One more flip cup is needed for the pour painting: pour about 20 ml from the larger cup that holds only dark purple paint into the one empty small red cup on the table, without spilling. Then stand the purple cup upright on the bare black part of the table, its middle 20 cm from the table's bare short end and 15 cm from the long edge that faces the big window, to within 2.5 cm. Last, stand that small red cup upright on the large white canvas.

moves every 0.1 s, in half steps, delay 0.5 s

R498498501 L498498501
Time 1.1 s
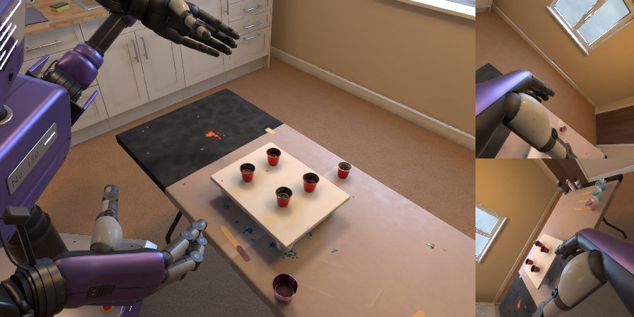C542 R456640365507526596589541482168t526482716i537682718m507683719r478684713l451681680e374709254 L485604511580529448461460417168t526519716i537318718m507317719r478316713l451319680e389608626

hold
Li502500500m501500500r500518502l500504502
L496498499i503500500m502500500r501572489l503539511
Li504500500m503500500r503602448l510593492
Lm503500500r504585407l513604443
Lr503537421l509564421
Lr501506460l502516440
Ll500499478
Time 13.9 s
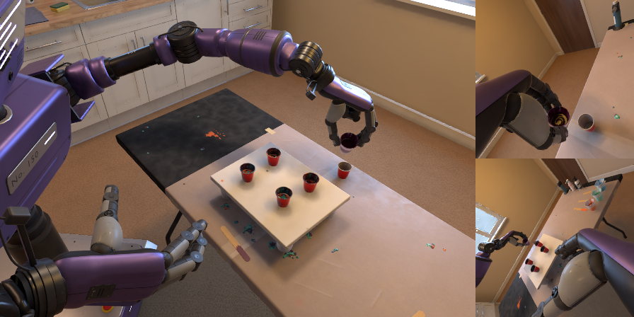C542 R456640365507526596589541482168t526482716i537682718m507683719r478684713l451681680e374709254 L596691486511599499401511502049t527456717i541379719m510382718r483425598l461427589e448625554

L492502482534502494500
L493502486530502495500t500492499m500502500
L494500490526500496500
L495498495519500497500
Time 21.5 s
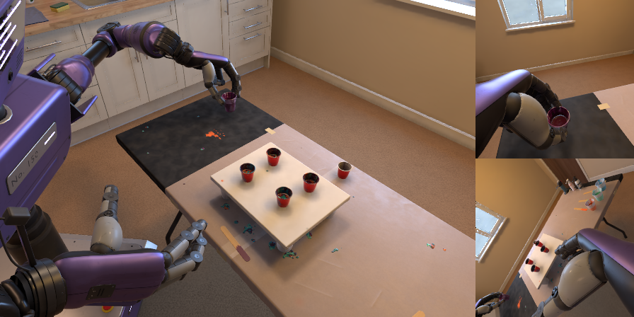C542 R456640366507526596589541482168t526481716i537682718m507683719r478684713l451681680e374709254 L487698573536587467430502429049t526456717i541379719m510382719r483425598l461427589e344661653

hold
Lt502494499
L498498501t501497500i500502500m500501500
Lt500501500i500499500m500499500l500500501
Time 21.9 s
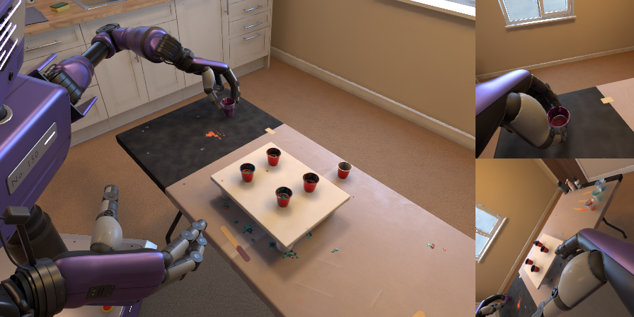C542 R456640365507526596589541482168t526481716i537682718m507683719r478684713l451681680e374709254 L486703573534588468430501429049t526456717i541379719m510382719r483425598l461427589e344661653

Lt499502500i500498500m500498500l500500501
Lt499503500i500497500m500497500l501500500
Lt500502500m500497500l501500499
hold
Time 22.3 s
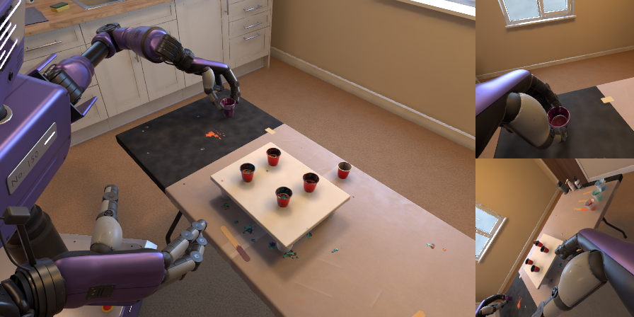C542 R456640365507526596589541482168t526481716i537682718m507683719r478684713l451681680e374709254 L486703573534588468430501429050t527456717i541379719m510382719r483425598l461427589e344661653

Li500501500m500497500r500503504l501502505
Lt500501500i500501500r500505507
Li499500500r500501508l501503511
Li500499500r500501506
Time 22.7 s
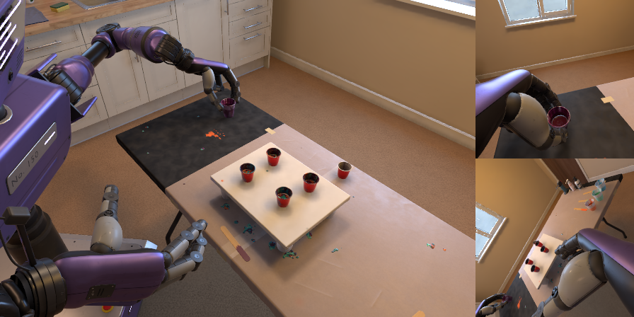C542 R456640365507526596589541482168t526481716i537682718m507683719r478684713l451681680e374709254 L486703573534588468430501429056t526459718i542376719m510379719r483425598l461427589e344661653

Ll500502507
Lr500500503l500500503
Lt500502500i500499500m500498500r500500504l501500503
L498486500t500511500i500490500m501490500
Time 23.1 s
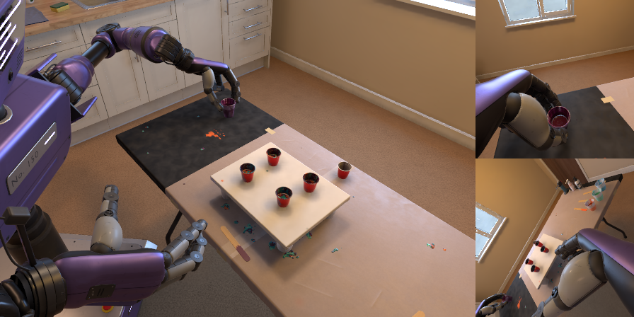C542 R456640365507526596589541482168t526481716i537682718m507683719r478684713l451681680e374709254 L486703573534588468430501429058t526460718i541376719m510376719r483429605l462430595e344661653

L498472500t500502500i500499500m501498500r500500504
L501452496t501502500i500498500m500498500r500500503l501500501
L509438490i500502500r500501503
L534446471500502502500
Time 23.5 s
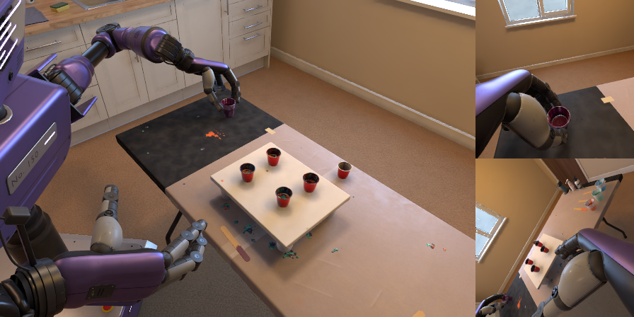C542 R456640365507526596589541482168t526481716i537682718m507683719r478684713l451681680e374709254 L486703573534588468430501429059t526460717i541375719m510375719r483428610l462431602e344661653

L561468447500504502500
L577490431502506500500e617428469
L580496427500506498500e617430461
L577492431499504496500e610440457
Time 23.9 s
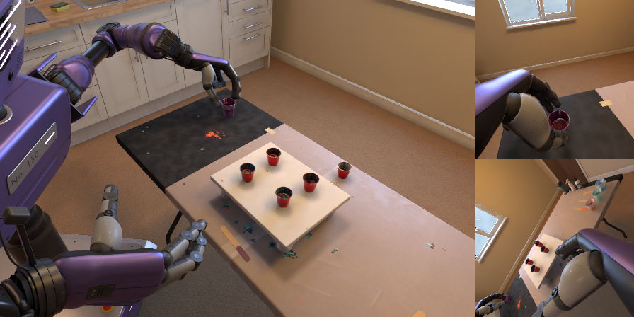C542 R456640365507526596589541482168t526481716i537682718m507683719r478684713l451681680e374709254 L487694572535588468430501429068t526465717i541371719m511371719r483429615l463431604e347659653

L577494431499504496500e607446452
L577496429499504496500
L577496429500504494500
L577496431500504494500
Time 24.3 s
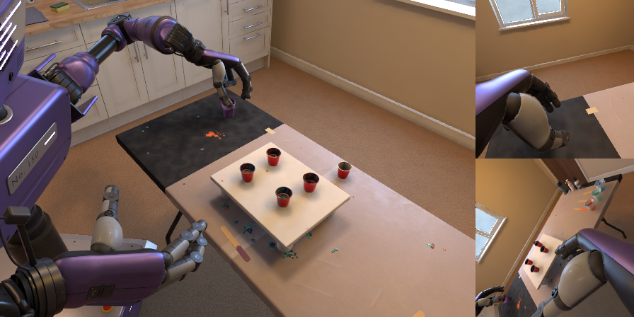C542 R456640365508526596589541482168t526481716i537682718m507683719r478684713l451681680e374709254 L502691559531589466427500432068t527465718i541371719m511371719r483430615l463431604e367646647

L579494431500504494500e594468437
L579494431500504494500e591472434
L579494431500504494500e590478430
L579494431498504493500
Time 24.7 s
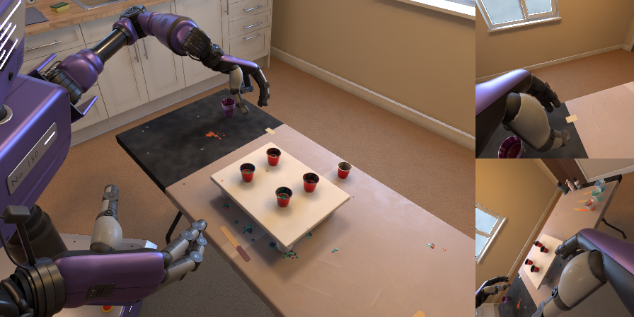C542 R456640365508527596589541481168t526481716i537682718m507683719r478684713l451681680e374709254 L519690543529589465425499434068t527465718i541371719m511371719r483430615l463431604e387635638

L577496431
L577496431500502492500
L579496431500504492500e578494418
L579494431
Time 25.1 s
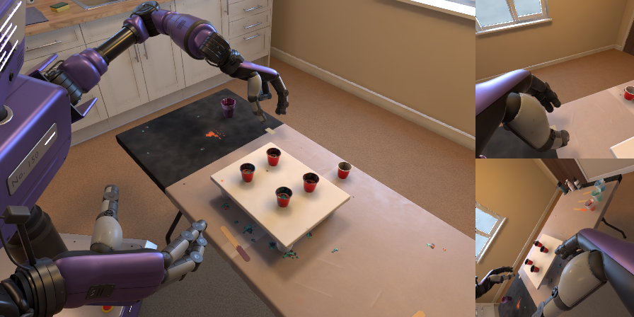C542 R456640365508527596589541482168t526481716i537682718m507683719r478684713l451681680e374709254 L536690528527589464422498438068t527465718i541371719m511371719r483430615l463431604e404628625

L579494431498502493500
L579496431498502491500
L579496431498502491500
L577496432500502492500
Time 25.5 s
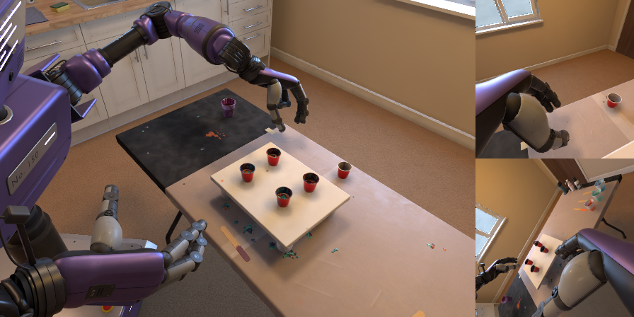C542 R456640365508527596589541481168t526481716i537682718m507683719r478684713l451681680e374709254 L553690513525589462419498441068t527465718i541371719m511371719r483430615l463431604e419625609

L574494436500502492500
L561496445e548520415
L545496462499500489500e537518435
L526496480
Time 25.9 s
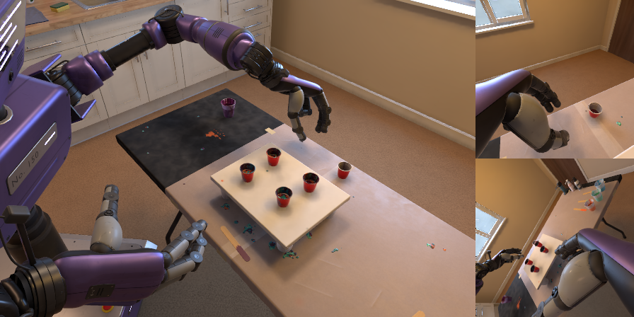C542 R456640365508527596589541481168t526481716i537682718m507683719r478684713l451681680e374709254 L570689497523589461417497444068t527465718i541371719m511371719r483430615l463431604e432624592

hold
hold
hold
hold
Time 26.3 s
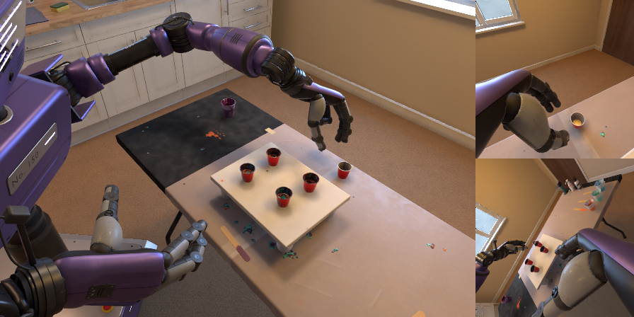C542 R456640365508527596589541482168t526481716i537682718m507683719r478684713l451681680e374709254 L584689485522589460415497447068t527465718i541371719m511371719r483430615l463431604e441625576

L508512483
L520530468
L530556454
L532568454500498498500
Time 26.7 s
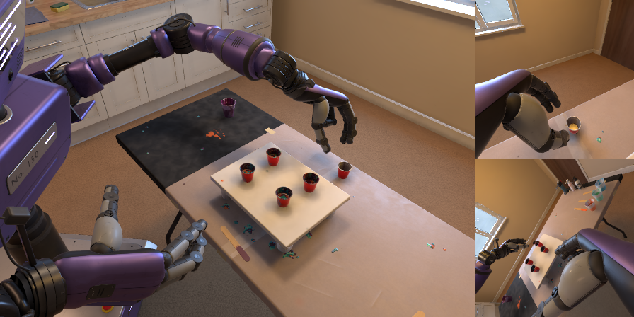C542 R456640365507526596589541482168t526481716i537682718m507683719r478684713l451681680e374709254 L585689484525588460416500446068t527465718i541371719m511371719r483430615l463431604e441625576

L521562466
L508550483t500497500i500504500m500504500
L501534496t500496500i500505500m500505500
L498526500t500496500i500505500m500505500
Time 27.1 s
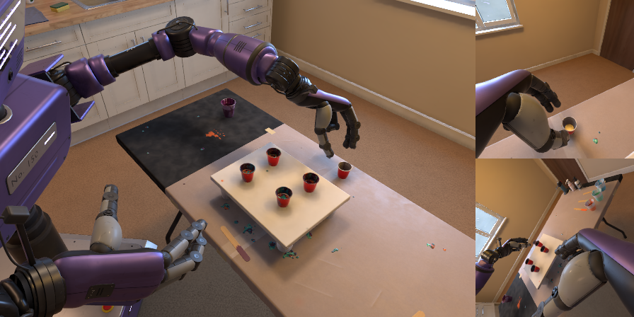C542 R456640365508526596589541482168t526481716i537682718m507683719r478684713l451681680e374709254 L590695478524588460416499446068t527465718i541371719m511371719r483430615l463431604e445629569

L498514500t500496500i500505500m500505500
Lt499496500i500505500m500505500
Li500505500m500505500
Lt500496500i500505500m500505500
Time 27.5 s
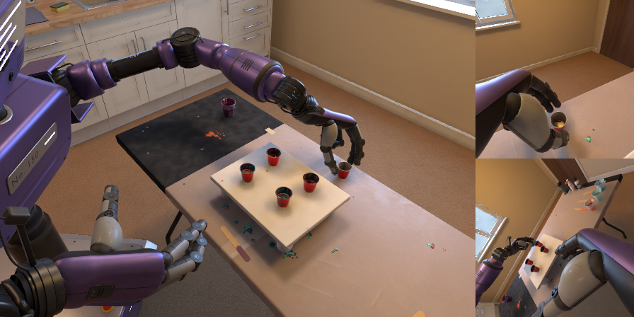C542 R455640365507526596589541482168t526481716i537682718m507683719r478684713l451681680e374709254 L593707474525588460416499446063t527463718i541375719m511374719r483430615l463431604e448635563

Lt500496500i500505500m500505500
Lt500496500i500505500m500505500
Lt500496500i500505500m500505500
Lt500496500i500505500m500505500
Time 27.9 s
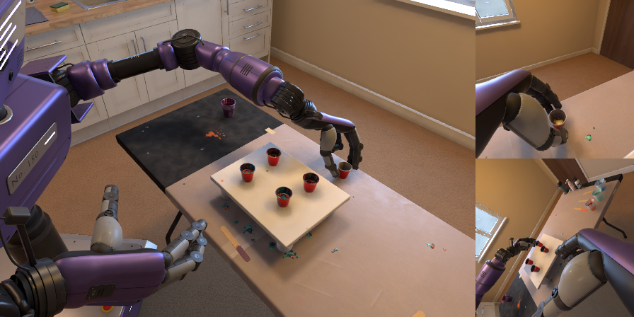C542 R456640365507526596589541482168t526481716i537682718m507683719r478684713l451681680e374709254 L593709474526588460416500446052t526458718i541381719m511380719r483430615l463431604e448636564

Lt500495500i500505500m500505500
Lt500499500i500501500m500505500
Lt500499500i500502500m501500500
Lt500495499i499503499m500501499r499500499l500500499
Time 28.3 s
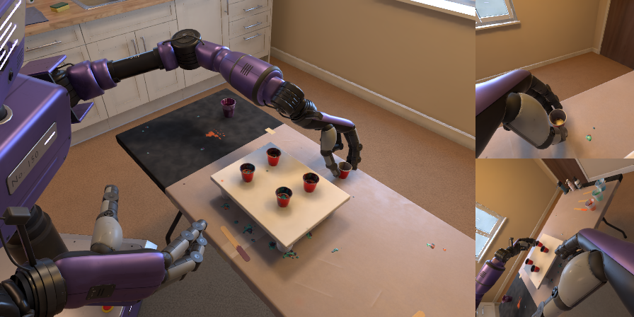C542 R456640365507526596589541482168t526481716i537682718m507683719r478684713l451681680e374709254 L593709474526588460416500446041t526454718i541387719m511387719r483430615l463431604e448636564

Lt501492498i499504499m500501499r500500495l501500496
Lm500502499
Lt501492499i500504499m500503499r500500495l501499496
Lt500493499r500500495l501499496
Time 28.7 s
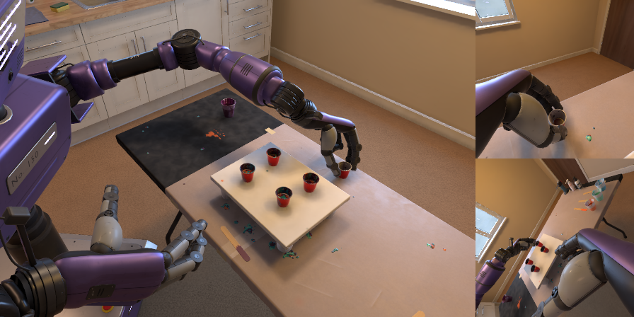C542 R456640365507526596589541482168t526481716i537682718m507683719r478684713l451681680e374709254 L593709474526588460416500446037t526453718i542389720m511391720r483430615l463431604e448636564

Lm500504499r500499495l501499496
Li499505499r500499495l501499496
Lr499499495l500499496
Lr499499495l500499496
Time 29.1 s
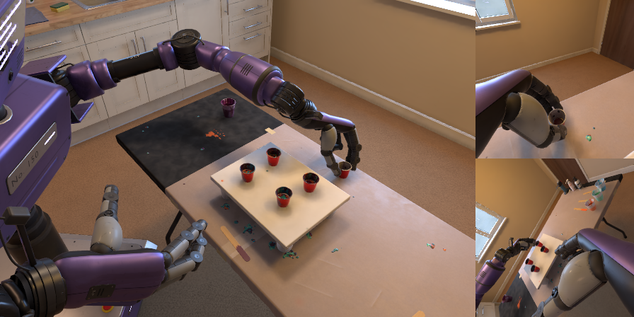C542 R456640365507526596589541482168t526481716i537682718m507683719r478684713l451681680e374709254 L593709474526588460416500446035t526451717i541390720m511390719r483430610l463431600e448636564

L496492499r499499495l500499496
L494478499
L490458498r500498498l500499497
L484436496t501492498r500497499l500499498
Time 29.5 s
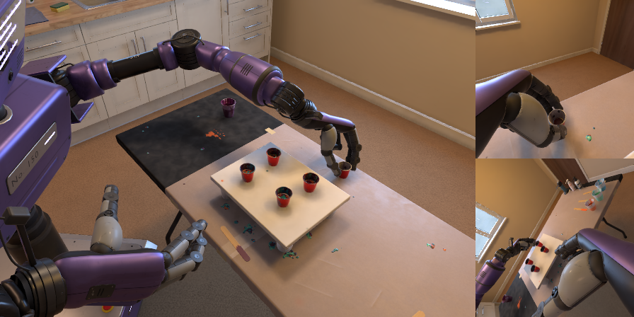C542 R456640365507526596589541482168t526481716i537682718m507683719r478684713l451681680e374709254 L593709474526588460416500446034t526451718i541391720m511391719r483429604l463429594e448636564

L476424490t501491498r499497499
L461418484501504502500r499497499e497468487
L448420479501508502500m500504498
L431430472501510502500
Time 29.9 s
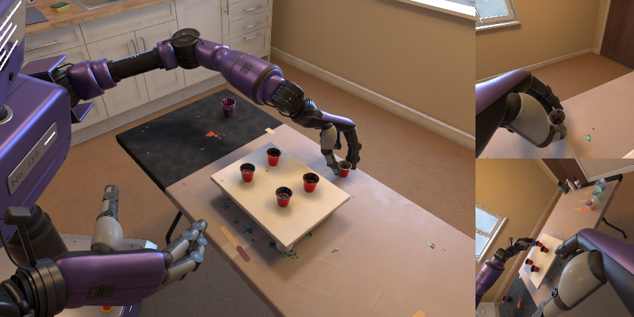C542 R456640365507526596589541482168t526481716i537682718m507683719r478684713l451681680e374709254 L592705473526588460416500445033t526451718i541391720m511391719r483428599l462428590e448634564

L420446466501512502500
L411466461503514503500
L407476460503514505500
L405482460500516506500
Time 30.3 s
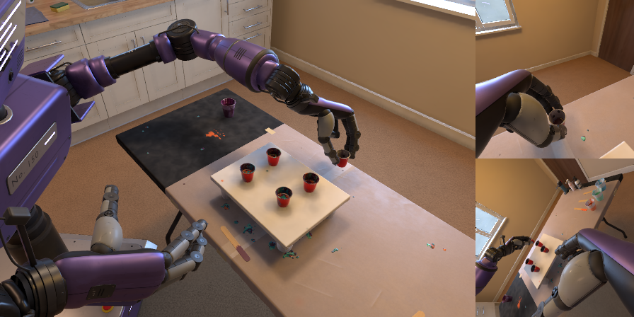C542 R456640365507526596589541482168t526481716i537682718m507683719r478684713l451681680e374709254 L585689470526588459415501447033t526450718i541391720m511391719r482425598l461427589e444624567

L411482461500516506500e494494509
L417486467502516507500
L431488472502514507500
L448492479500510506500
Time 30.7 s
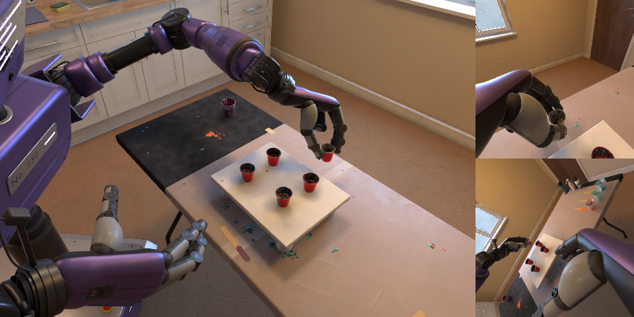C542 R456640365507526596589541482168t526481716i537682718m507683719r478684713l451681680e374709254 L567680463524588459411503454033t526450718i541391720m511391719r482425598l461427589e439618574

L465496485500508506500
hold
L494498499
hold
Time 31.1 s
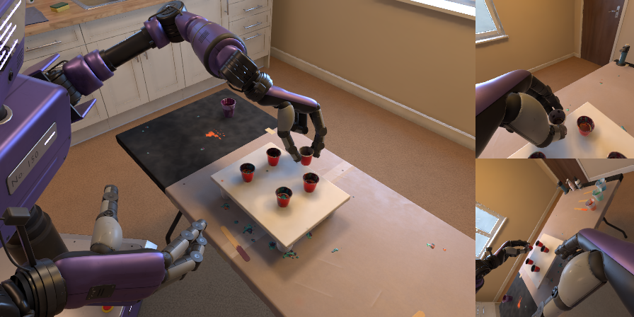C542 R456640365507526596589541482168t526481716i537682718m507683719r478684713l451681680e374709254 L549676455521588458408504462033t526450718i541391720m511391719r482425598l461427589e436614579

hold
hold
hold
hold
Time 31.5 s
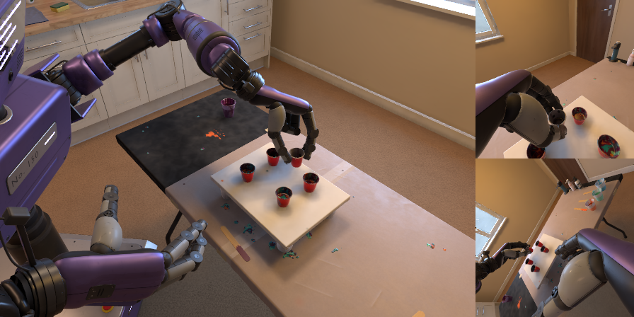C542 R456640365507526596589541482168t526481716i537682718m507683719r478684713l451681680e374709254 L545676454518589458406502465033t526450718i541391720m511391719r482425598l461427589e435614579

hold
hold
hold
hold
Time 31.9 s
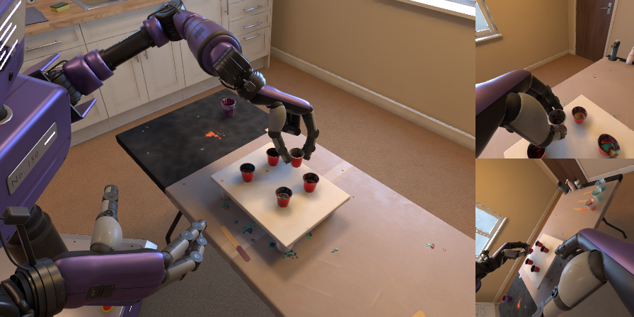C542 R456640365507526596589541482168t526481716i537682718m507683719r478684713l451681680e374709254 L545676454517589457406501465033t526450718i541391720m511391719r482425598l461427589e435614579

L496480507
L493462521500498500500
L487448542500496500500
L482448564500494500500
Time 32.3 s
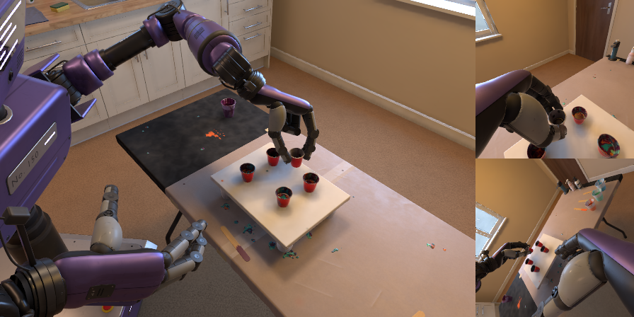C542 R456640365507526596589541482168t526481716i537682718m507683719r478684713l451681680e374709254 L545676454517589457406501465033t526450718i541391720m511391719r482425598l461427589e435614579

L477464583500492502500e475498541
L476478597500490502500e469500550
L473490600500488502500e470512554
L473494602501486502500e470518554
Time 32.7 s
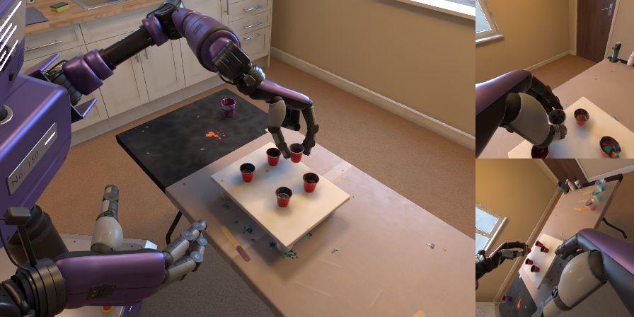C542 R456640365507526596589541482168t526481716i537682718m507683719r478684713l451681680e374709254 L544670458518589458407501463033t526450718i541391720m511391719r482425598l461427589e433612583

L472502604503486505500e471520550
L474508603503486505500e472522547
L476514603503488505500e472526545
L475526599503488505500e473528543
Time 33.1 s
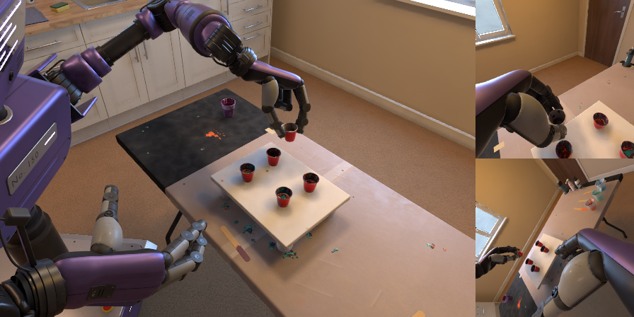C542 R456640365507526596589541482168t526481716i537682718m507683719r478684713l451681680e374709254 L540664477522588458410502456033t526450718i541391720m511391719r482425598l461427589e423611597

L477544591501488504500e476532539
L478560581501488504500
L481578569503490505500
L485592554503492505500
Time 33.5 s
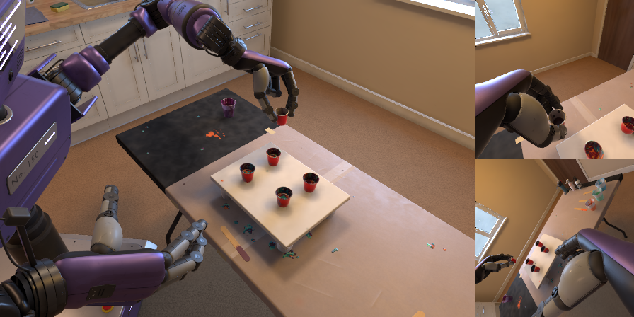C542 R456640365507526596589541482168t526481716i537682718m507683719r478684713l451681680e374709254 L535665500527588461415502447033t526450718i541391720m511391719r482425598l461427589e413615611

L489600536e506538510
L492602525501496502500
L494590515
L496578509
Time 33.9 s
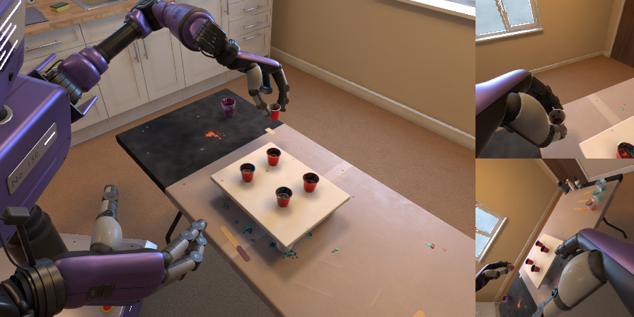C542 R456640365507526596589541482168t526481716i537682718m507683719r478684713l451681680e374709254 L531677517529588463420501440033t526450718i541391720m511391719r482425598l461427589e405623622

L497556503
L498538501
L496524501
L496516499e520502484
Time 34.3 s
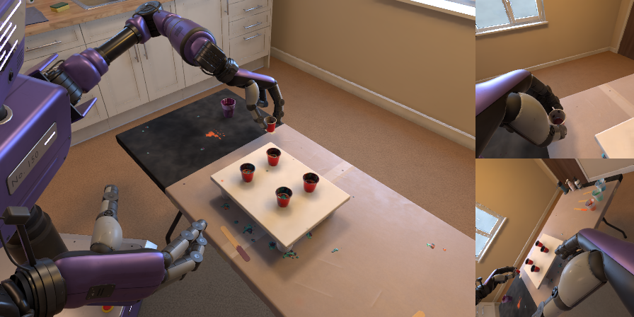C542 R456640365507526596589541482168t526481716i537682718m507683719r478684713l451681680e374709254 L529698523529589464421501438033t526450718i541391720m511391719r482425598l461427589e403631626

L498510500
L498502500
hold
Lt501492498
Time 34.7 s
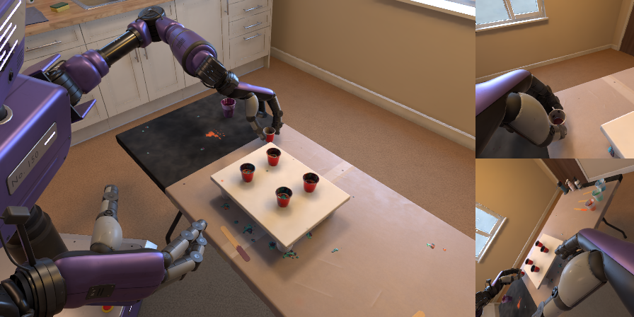C542 R456640365507526596589541482168t526481716i537682718m507683719r478684713l451681680e374709254 L529708524529589464421501438033t526450718i541391720m511391719r482425598l461427589e404635627

Lt501493499m499502500
Lt500498500i500501500m500501500
Lt500501500i500499500m500499500l500500501
Lt500502500i500498500m501498500l500500501
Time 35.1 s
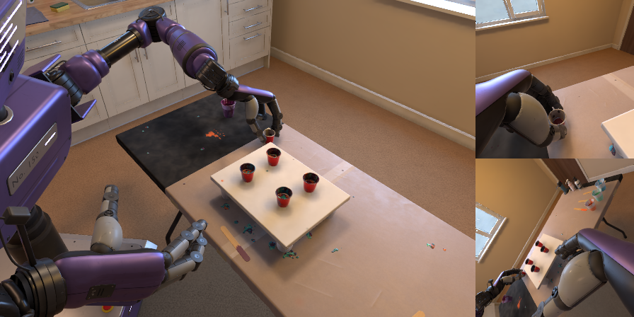C542 R456640365507526596589541482168t526481716i537682718m507683719r478684713l451681680e375709254 L529709524529589464422500438032t526450717i541391720m511392718r482425598l461427589e405635626

Lt500503500i500497500m500497500l501500500
Lt500504500i500496500m500496500l501500500
Lt500507500i500490500m500491500r500500505l501501503
Lt500503500m500492500r500504510l501503509
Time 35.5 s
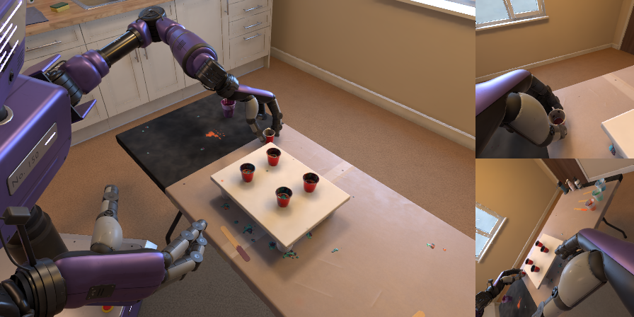C542 R456640365507526596589541482168t526481716i537682718m507683719r478684713l451681680e374709254 L529709524529589464422500438034t526451718i542391720m511391719r482425598l461427589e405635626

Lr500502506l501502506
Li500499500r501504507l502504506
Lr501503506l501503505
Lr501503506l501502505
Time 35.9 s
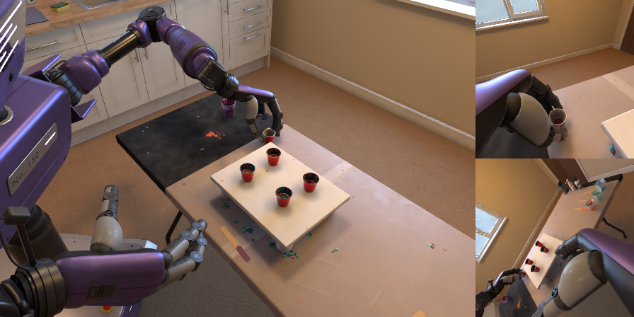C542 R456640365507526596589541482168t526481716i537682718m507683719r478684713l451681680e374709254 L529709524529589464422500438045t526456718i542385720m511385719r482425599l461427590e405635626

Lr499500504l501500503
Lr499499503l501499503
hold
L498496501t500503500i500497500m500497501
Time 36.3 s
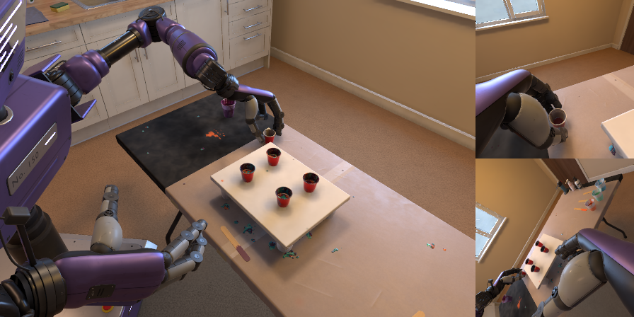C542 R456640365507526596589541482168t526481716i537682718m507683719r478684713l451681680e374709254 L529709524529589464422500438051t526457718i542379720m511380719r483430610l462433599e405635626

L498484501t500511500i500489500m500488501r500500501
L496466501t500514500i500487500m500486500
L492442506t500510500
L484428515502498500500
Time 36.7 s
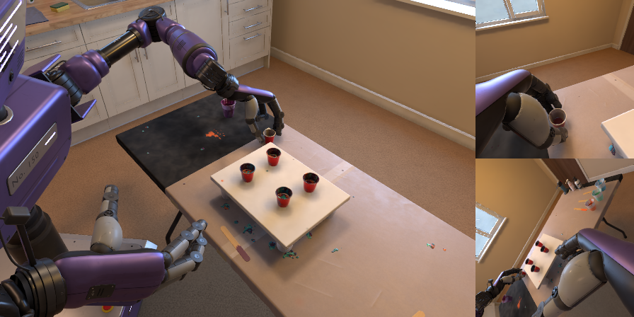C542 R456640365507526596589541482168t526481716i537682718m507683719r478684713l451681680e374709254 L529709524529589464422500438051t526457718i542379720m511380719r483430615l463432604e405635626

L462436536501494502500e481484510
L442452558501492502500e461494525
L428468573501490502500e451508533
L423482578501488504500e446518536
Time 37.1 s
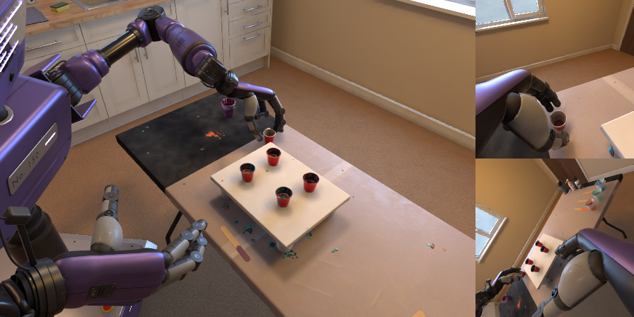C542 R456640365507526596589541482168t526481716i537682718m507683719r478684713l451681680e375709254 L529703524529589464422501438077t526470718i542367720m511366719r483430616l463432604e403633627

L423486576502488507500
L423484576502490507500
L423484578502490507500
L423486578504488507500
